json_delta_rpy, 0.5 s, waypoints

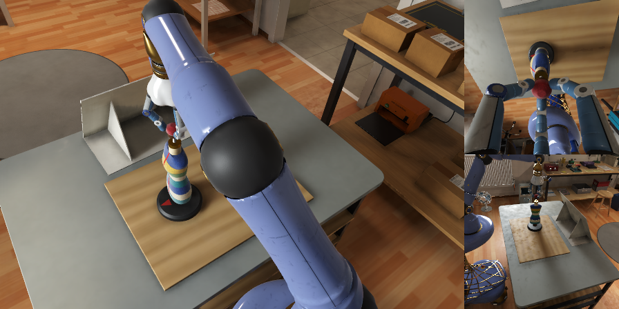R 539 -116 310, 0 -1 -100, -82 -57 0, 28, tips 0 -22 146, 19 11 146, -19 11 146. Base. Camera 115 278 861, 37 -56 -74, -79 -61 6

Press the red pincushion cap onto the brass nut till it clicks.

{"arm": {"position": {"x": 0.6, "y": 0.3, "z": -6.8}, "rotation": {"roll": 0.4, "pitch": -0.3, "yaw": -0.5}, "grip": 0.10, "thumb": {"thumb_x": 0.0, "thumb_y": 10.6, "thumb_z": -4.1}, "index": {"index_x": -14.9, "index_y": -8.3, "index_z": -7.2}, "middle": {"middle_x": 14.3, "middle_y": -8.1, "middle_z": -7.1}}, "base": {"forward": 0.1, "left": 0.2, "turn_left": 0.0}}
